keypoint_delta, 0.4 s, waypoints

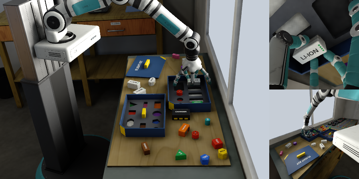R 239 854 1479, 4 98 19, 7 -19 98, 40, tips 0 -29 147, 91 -29 144, 17 23 146, -16 23 146, -90 -29 144. Base. Camera 1708, -4 52 86, 100 8 0

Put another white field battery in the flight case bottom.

R496463533493501482514500504t500494500i519493487m503505500r496505500l482494489 B500500500
